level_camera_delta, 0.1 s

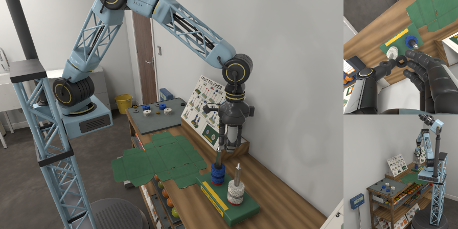R 191 463 653, -1 100 0, 20 0 98, 28, tips 0 -24 176, 30 18 177, 0 27 179, -30 18 177. Base. Camera 740, -2 45 89, 100 5 0

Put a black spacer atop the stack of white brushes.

R520504460499505499485t500507498i500501500m500488497r500500500 B500500500
